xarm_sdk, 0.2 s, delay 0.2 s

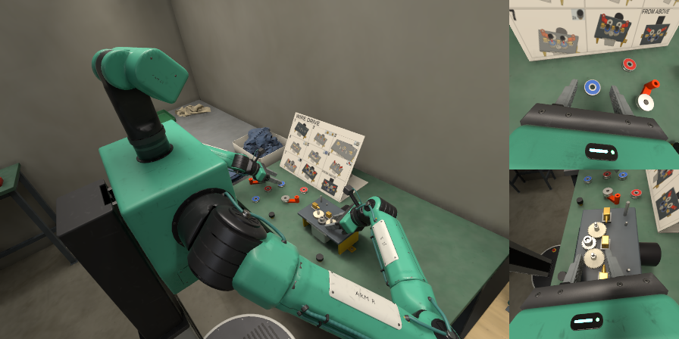R 503 -72 102, -16 74 -66, 98 22 0, 43. L 558 345 51, 69 -25 -68, -34 -94 0, 63. Base. Camera -4 -575 851, 37 74 -56, 82 -54 -18
right.set_servo_cartesian([503.1, -72.3, 101.6, -179.8, -49.0, 102.4])
right.set_gripper_position(333)
left.set_servo_cartesian([558.1, 344.6, 51.2, 179.9, -47.5, -19.8])
left.set_gripper_position(487)
base.move(0.0, 0.0, 0.0)

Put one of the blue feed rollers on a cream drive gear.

right.set_servo_cartesian([502.2, -75.0, 125.8, -179.8, -48.9, 101.4])
right.set_gripper_position(387)
left.set_servo_cartesian([565.4, 342.1, 38.4, 179.9, -47.5, -19.8])
base.move(0.0, 0.1, 0.0)
